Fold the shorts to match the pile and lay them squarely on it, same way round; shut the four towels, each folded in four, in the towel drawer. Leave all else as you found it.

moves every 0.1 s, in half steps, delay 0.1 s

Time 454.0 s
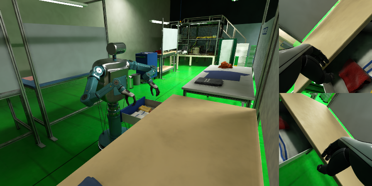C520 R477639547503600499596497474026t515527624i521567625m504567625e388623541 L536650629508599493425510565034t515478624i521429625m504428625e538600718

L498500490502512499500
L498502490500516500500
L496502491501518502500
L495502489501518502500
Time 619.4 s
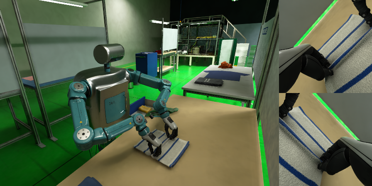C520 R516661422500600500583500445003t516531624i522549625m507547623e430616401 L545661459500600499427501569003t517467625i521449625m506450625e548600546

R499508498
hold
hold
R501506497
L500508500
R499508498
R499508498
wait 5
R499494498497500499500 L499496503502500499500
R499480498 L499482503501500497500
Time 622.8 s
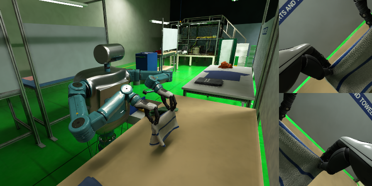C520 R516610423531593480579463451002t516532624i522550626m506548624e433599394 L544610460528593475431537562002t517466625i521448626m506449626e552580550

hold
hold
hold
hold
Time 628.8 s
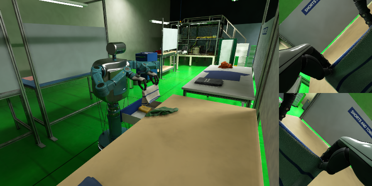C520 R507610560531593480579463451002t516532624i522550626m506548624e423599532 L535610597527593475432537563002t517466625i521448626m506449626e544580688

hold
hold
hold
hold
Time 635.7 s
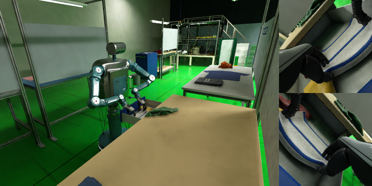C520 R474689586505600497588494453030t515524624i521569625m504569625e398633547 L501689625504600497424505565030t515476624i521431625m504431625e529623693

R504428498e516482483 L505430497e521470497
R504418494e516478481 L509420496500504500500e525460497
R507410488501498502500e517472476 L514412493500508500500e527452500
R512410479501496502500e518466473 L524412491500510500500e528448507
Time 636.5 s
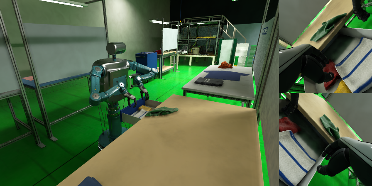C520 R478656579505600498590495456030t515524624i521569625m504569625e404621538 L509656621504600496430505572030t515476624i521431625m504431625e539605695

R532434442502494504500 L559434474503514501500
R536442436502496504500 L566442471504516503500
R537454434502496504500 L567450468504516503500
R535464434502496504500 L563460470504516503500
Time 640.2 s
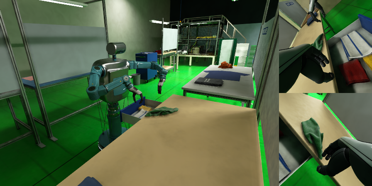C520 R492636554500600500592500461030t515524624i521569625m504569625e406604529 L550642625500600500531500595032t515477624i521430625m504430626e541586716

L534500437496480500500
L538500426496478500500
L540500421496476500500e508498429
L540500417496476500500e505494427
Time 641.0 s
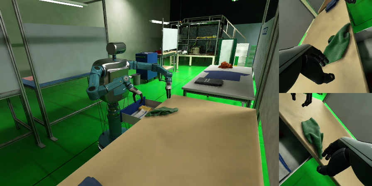C520 R492636554500600500592500461030t515524624i521569625m504569625e406604529 L566642593500600495500505600035t515479624i521428625m504428626e543587689

L529522417495482494500
L525526423495482494500
L520528431495484494500
L515524444496488495500
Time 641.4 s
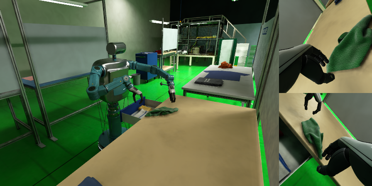C520 R492636554500600500592500461030t515524624i521569625m504569625e406604529 L572647577505600491487509599035t515479624i521428625m504428626e539590671

L512518456497490495500
L508510476498494496500
L503504492
hold
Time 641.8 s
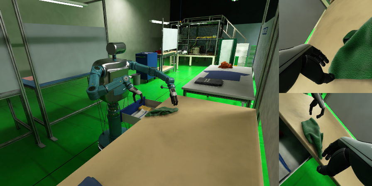C520 R492636554500600500592500461030t515524624i521569625m504569625e406604529 L574650569508599490482511598035t515479624i521428625m504428626e533593659

hold
L499510498499502498500
L497520495498504496500
L497526493498504496500
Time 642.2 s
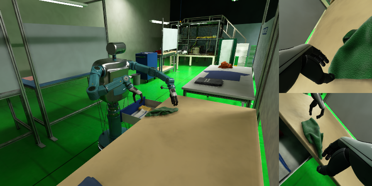C520 R492636554500600500592500461030t515524624i521569625m504569625e406604529 L574651569509599490483512598035t515479624i521428625m504428626e533594659

L496526491500506496500
L496526491500506496500
L497522493498504496500
L498514496
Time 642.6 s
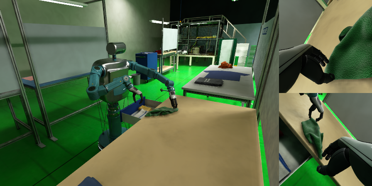C520 R492636554500600500592500461030t515524624i521569625m504569625e406604529 L573657567511599489487513598035t515479624i521428625m504428626e530597656

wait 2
L500500500
hold
L500502500
L500506500
L500508500
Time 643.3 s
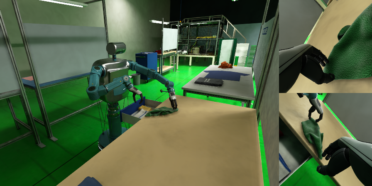C520 R492636554500600500592500461030t515524624i521569625m504569625e406604529 L573658567512599488487513598035t515479624i521428625m504428626e529598655

L500510500
L499512498
L499512498
L500512500
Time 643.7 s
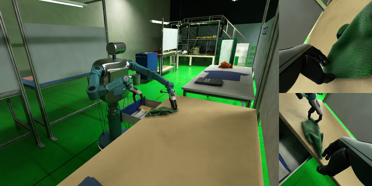C520 R492636554500600500592500461030t515524624i521569625m504569625e406604529 L573660566512599488488513598035t515479624i521428625m504428626e528599654

L500512500
L500500500
hold
Lt501500500
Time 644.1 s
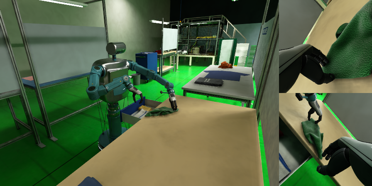C520 R492636554500600500592500461030t515524624i521569625m504569625e406604529 L573661566512599488487513598035t514479624i521428625m504428626e527600653

hold
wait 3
L500502500
L500504500
L500506500
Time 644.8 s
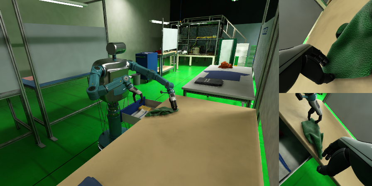C520 R492636554500600500592500461030t515524624i521569625m504569625e406604529 L573661566512599488487513598035t515478624i521428625m504428626e528600653

L502506499500502500500
hold
L500506500
L500506500
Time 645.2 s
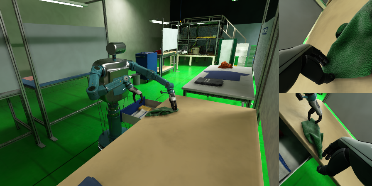C520 R492636554500600500592500461030t515524624i521569625m504569625e406604529 L573661566511599488488513598035t515479624i521428625m504428626e527600652

hold
hold
Lt501499501i500501500m500502500
Lt500495500i500505500m500506500
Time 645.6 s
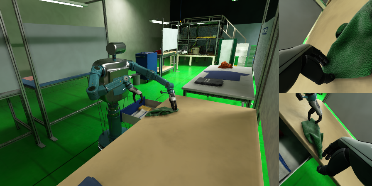C520 R492636554500600500592500461030t515524624i521569625m504569625e406604529 L573661566512599488488513598035t515479624i521428625m504428626e527600652

L500508500
Lt500494500i500505500m500506500
Li500505500m500506500
Lt501496500i500505500m500506500
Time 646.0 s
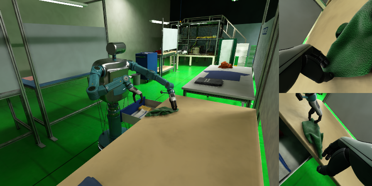C520 R492636554500600500592500461030t515524624i521569625m504569625e406604529 L573661566512599488488513598024t514473624i521434625m504435626e526600652

Lt501496500i500505500m500506500
Lt501495500i500505500m500506500
L500508500i500505500m500506500
Lt500496500i500505500m500506500
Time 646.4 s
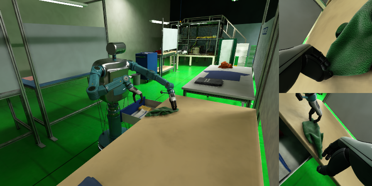C520 R492636554500600500592500461030t515524624i521569625m504569625e406604529 L573661566512599488488513598012t515468624i521440626m504443626e526600652

Lt500496500i500506500m500506499
Lt500496500i500506500m500506499
Lt501496500i500506499m500506499
Lt501495500i500507499m500505500
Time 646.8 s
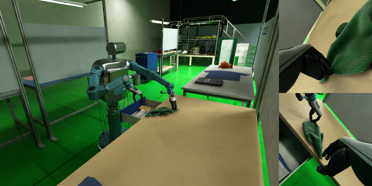C520 R492636554500600500592500461030t515524624i521569625m504569625e406604529 L573661566512599488488513598002t514465624i521446626m504449626e526600651

L500508500t501494500i500506499
Lt501494499i500504499
Lt503478492i498514494m501509495
Lt505464483i497522489m502514492
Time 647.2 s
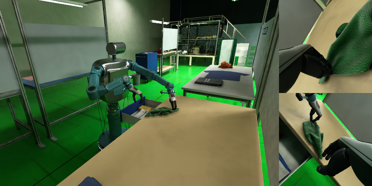C520 R492636554500600500592500461030t515524624i521569625m504569625e406604529 L573661566512599488488513598000t514465625i521450625m503451627e526600651

L499508503t506458478i497525486m502516490
Lt506459478m502513492
hold
Lt506467481m501508495
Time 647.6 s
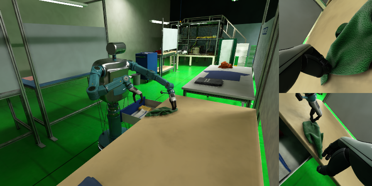C520 R492636554500600500592500461030t515524624i521569625m504569625e406604529 L573661566512599488488513598000t514454622i521453625m505458623e526600652

L500508500
hold
hold
L499510503
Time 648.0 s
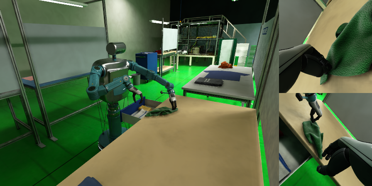C520 R492636554500600500592500461030t515524624i521569625m504569625e406604529 L573661566512599488488514598000t514453622i522453625m504458623e526600651

Li496523487
L499508503
hold
hold
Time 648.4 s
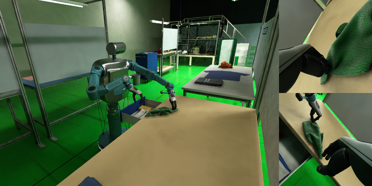C520 R492636554500600500592500461030t515524624i521569625m504569625e406604529 L573661566512599488488514598000t514453622i522453625m504458623e526600651

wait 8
L498502501
L497496504
L497488504
L497482504
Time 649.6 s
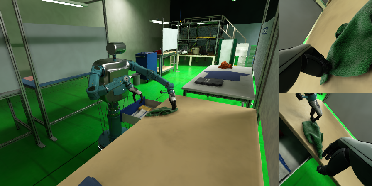C520 R492636554500600500592500461030t515524624i521569625m504569625e406604529 L573661566511599488488513598000t514453622i522453625m504458623e527600653

L497480504500498500500
L497484504
hold
L500496500
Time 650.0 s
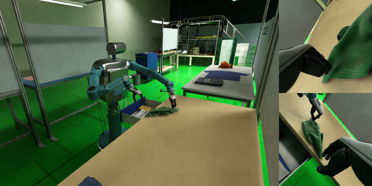C520 R492636554500600500592500461030t515524624i521569625m504569625e406604529 L572657567512599488487513598000t514453622i522453624m504458623e530598657

Lt502494498i498505497m500496500
hold
Lt505478489i497517491m501502498
Lt504478487i498520490m500504498
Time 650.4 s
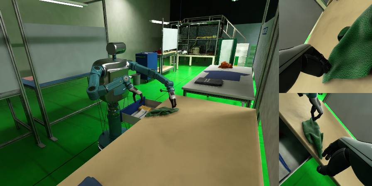C520 R492636554500600500592500461030t515524624i521569625m504569625e406604529 L572657567512599488487513598000t514452622i521449626m504455622e531598657

L500500500501498502500t503483489i499517492m499502499
L500500500501494502500t501498496i500502498m499492502
L502500499502486504500t501519501i503485501m498480504
L502500499503480505500t500529502i503476502m499472505
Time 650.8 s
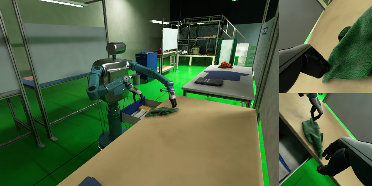C520 R492636554500600500592500461030t515524624i521569625m504569625e406604529 L572657567511599489484513598000t514452620i520447625m503454622e531598657

L500500500503476505500i502480502m499478503
L501502502505476506500t500515501m501489500
L504500503505474506500t501505501i501498499
L502500499503474507500t501501501i499500499m501499500
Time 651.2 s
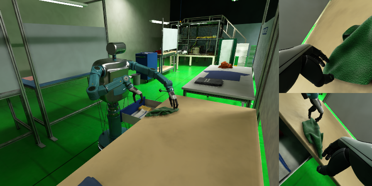C520 R492636554500600500592500461030t515524624i521569625m504569625e406604529 L573657567508599494467509594039t513480623i523426627m502427626e531596656

L502500499503472507500t501499501i499501499
L503502501503472507500
L503500501503474505500
L503500501503476505500
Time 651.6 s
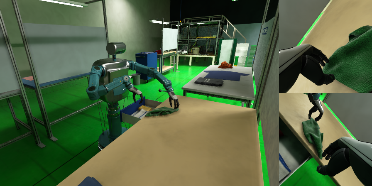C520 R492636554500600500592500461030t515524624i521569625m504569625e406604529 L573657568504600497449504586038t514480624i522427626m503427626e530594654

L501500502504478505500m501501499
L501502502504482505500t501499500i499501499
L502500499502486504500
L500500500t501499501
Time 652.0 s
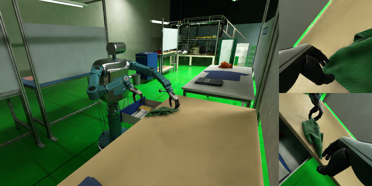C520 R492636554500600500592500461030t515524624i521569625m504569625e406604529 L573657568500600500437500577037t515479624i521428625m504428625e528593652

hold
hold
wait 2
L500504500
L500508500
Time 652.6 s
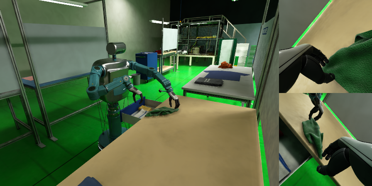C520 R492636554500600500592500461030t515524624i521569625m504569625e406604529 L573657568500600500435500576036t515479625i521428625m504428625e528593651

L500510500
L500512500
L500512500
L500512500
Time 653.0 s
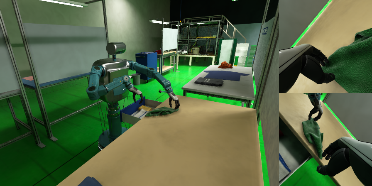C520 R492636554500600500592500461030t515524624i521569625m504569625e406604529 L573659568500600500435500576036t515479625i521428625m504428625e527594651

L500512500
L500512500
L500512500
L500512500
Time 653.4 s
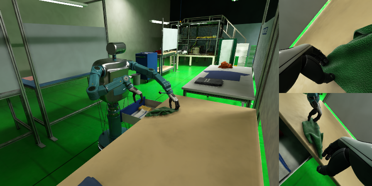C520 R492636554500600500592500461030t515524624i521569625m504569625e406604529 L573661568500600500435500576036t515479625i521428625m504428625e526596650

L500500500
hold
hold
Li500500501
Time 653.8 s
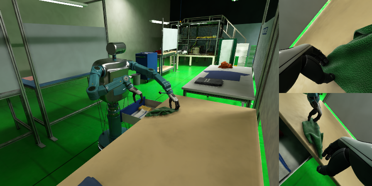C520 R492637554500600500592500461030t515524624i521569625m504569625e406604529 L573661568500600500435500576036t515479625i521428625m504428625e526596650

hold
Lt500499499
Li501499500
L500504500
hold
L500506500i500499500
hold
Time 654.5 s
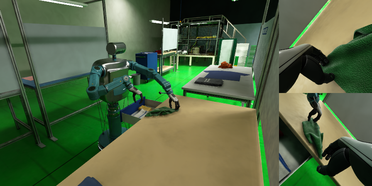C520 R492636554500600500592500461030t515524624i521569625m504569625e406604529 L573661568500600500435500576035t515478624i522428626m504428625e526596650

hold
Lt499500501
L498506501m500499501
Lt500501501i500498500
Lt500501500
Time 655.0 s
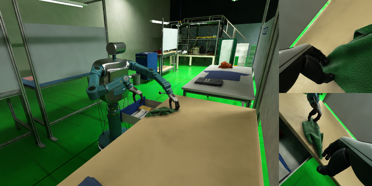C520 R492636554500600500592500461030t515524624i521569625m504569625e406604529 L573662568500600499435501576035t515478625i521428625m504428625e526596649

hold
Lt500496500i500503500m500504500
Lt500495500i500504500m500505500
L500508500i500504500m500505500
Lt500495500i500505500m500505500
Lt500495500i500504500m500505500
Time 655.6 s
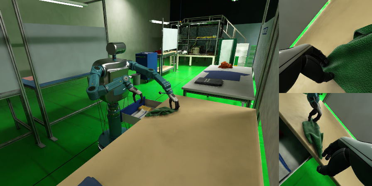C520 R492636554500600500592500461030t515524624i521569625m504569625e406604529 L573662568500600499435501576027t515474624i521432625m504433625e526596649

Lt500495500i500505500m500505500
Lt500495500i500505500m500505500
Lt500495500i500505500m500505500
Lt500495500i500505500m500505500
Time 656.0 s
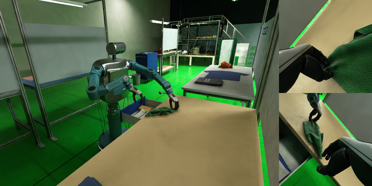C520 R492636554500600500592500461030t515524624i521569625m504569625e406604529 L573662568500600499435501576017t515470625i521437625m504438625e526596649

L499506503t500494500i500505500m500505500
Lt500494500i500505500m500505500
L501508502t500494500i500505500m500505500
Lt500493499i500505500m500505500
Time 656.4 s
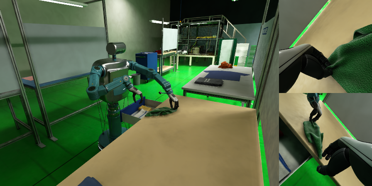C520 R492636554500600500592500461030t515524624i521569625m504569625e406604529 L573661568500600499435500576007t515465625i521443626m504444625e526596650

Lt500497499i500506500m500506500
Li500507499m500505499
L499508503503500501500i500508498m500501499
Lt502483495i499509496m500505497
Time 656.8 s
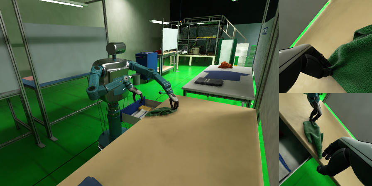C520 R492636554500600500592500461030t515524624i521569625m504569625e406604529 L574661568500600499435501576004t515466626i521447626m504447627e526596649

Lt503469488i498517492m501510495
Lt506457478i497525486m501515492
Lt506457478i498527486
hold
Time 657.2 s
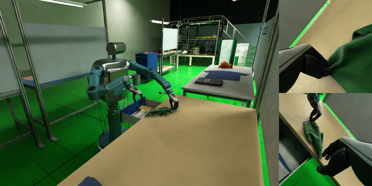C520 R492636554500600500592500461030t515524624i521569625m504569625e406604529 L573661568500600500435500576002t513464625i518447626m505447626e526596649

L500508500
hold
Lm500516491
hold
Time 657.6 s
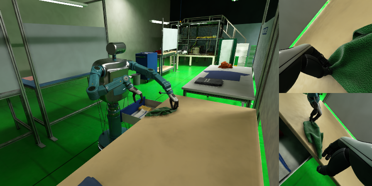C520 R492636554500600500592500461030t515524624i521569625m504569625e406604529 L574661568500600500435500576001t515463625i522447626m505447626e525596649

hold
Li497528485
hold
Li497528485
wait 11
R500498500499498498500t500496500i500504500m500504500 L496494502497500499500
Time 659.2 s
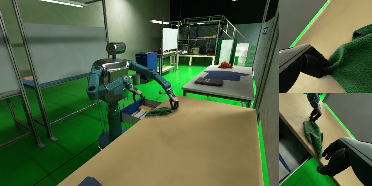C520 R492636554500600500592500461030t515524624i521569625m504569625e406604529 L573661568500600500435500576001t514463625i521447626m503447626e525596649

R497498499t500493500i500507500m500507500 L495480503496502495500
R497496499498496496500 L495464503493502495500
R496494500500496496500 L492452502493502495500
R496494500500494496500 L488444503490500494500
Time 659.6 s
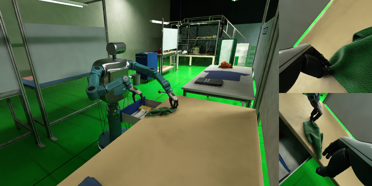C520 R491636554502600500593498463041t515519625i521575625m504575625e405604529 L573658568502600497436504577001t514463625i521447626m503447626e530594654

R495494498499494494500 L487438504489500492500t506458477
R493494499499494494500 L485434505489502490500
R493494499499494494500 L479428503487504491500e523462540
R493494499497492493500 L476426505486502489500
